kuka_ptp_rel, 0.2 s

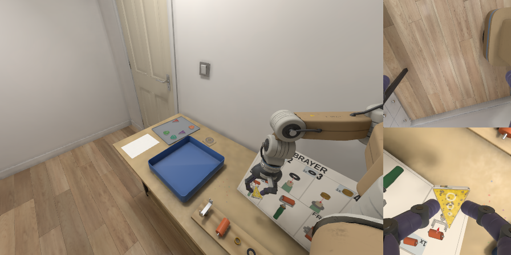R joints 86 80 -99 128 -80 -9 93, 241 -428 145, 0 0 -100, 71 70 -1, 23, tips 0 -16 146, 0 23 147. L joints 131 23 78 107 71 33 -140, 135 615 339, 0 0 -100, 0 -100 0, 126, tips 0 75 146, 0 -74 147. Torso joints 549. Base. Head -30 35. Camera 93 -44 676, 71 -41 -58, -50 -87 0

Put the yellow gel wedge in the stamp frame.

R: PTP_REL {A1 0.00, A2 -0.04, A3 0.00, A4 -0.05, A5 0.00, A6 0.01, A7 -0.01}
R: GRIP(7.8)
L: PTP_REL {A1 -0.02, A2 -0.01, A3 0.04, A4 -0.03, A5 -0.01, A6 0.00, A7 0.05}
SET_base({forward -58.3, left -11.3, turn_left -0.64})
